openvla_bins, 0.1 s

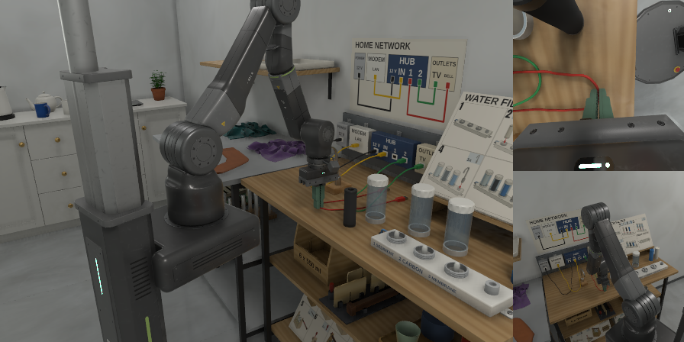R 190 101 1260, 5 95 30, -89 17 -41, 3. Base. Camera 1344, -3 -94 -33

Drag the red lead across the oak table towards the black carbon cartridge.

128 129 128 128 128 128 0 128 128 128
